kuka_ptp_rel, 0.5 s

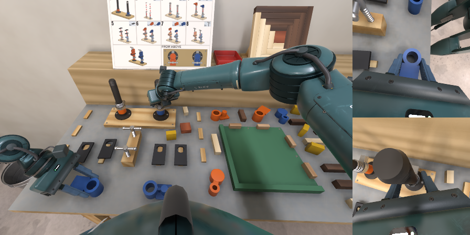R joints 96 2 -115 70 -108 45 59, 619 71 95, 55 24 -80, 39 -92 -1, 52. L joints 85 88 -113 121 -65 54 -83, 291 265 35, -8 -60 -80, -99 14 -1, 44. Torso joints 362. Base. Head 0 44. Camera 111 0 494, 72 0 -69, 0 -100 0

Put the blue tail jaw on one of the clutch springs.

R: PTP_REL {A1 6.31, A2 16.63, A3 1.73, A4 19.62, A5 8.59, A6 0.42, A7 -17.81}
R: GRIP(55.9)
L: PTP_REL {A1 6.80, A2 0.51, A3 10.62, A4 6.04, A5 -1.25, A6 3.27, A7 26.30}
L: GRIP(34.6)
